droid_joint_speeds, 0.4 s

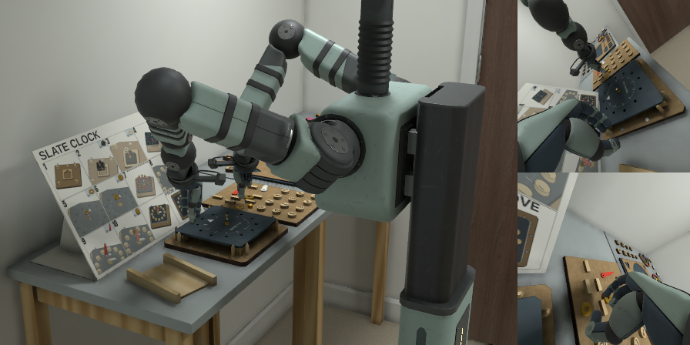R joints 119 3 38 112 69 4 65, 464 -189 44, -1 -1 -100, 55 -84 0, 16, tips 14 20 90, 14 59 91, 5 37 62, -8 34 56. L joints 131 44 38 129 20 -2 -77, 407 111 110, 1 0 -100, -42 91 0, 21, tips 12 -23 104, 17 -56 105, 3 -56 105, -11 -56 102. Torso joints 717. Base. Camera -424 1337 741, 45 -83 -34, -88 -48 0

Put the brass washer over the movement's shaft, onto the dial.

[-0.04, -0.04, 0.00, -0.06, 0.03, -0.06, 0.09, 0.80, 0.000, 0.000, 0.000, 0.000, 0.000, 0.000, 0.000, 0.000, 0.000, 0.000, 0.000, 0.000, 0.00, 0.00, 0.00, 0.00, 0.00, 0.00, 0.00, 0.75, 0.000, 0.000, 0.000, 0.000, 0.000, 0.000, 0.000, 0.000, 0.000, 0.000, 0.000, 0.000, 0.000, 0.000, 0.000, 0.000]
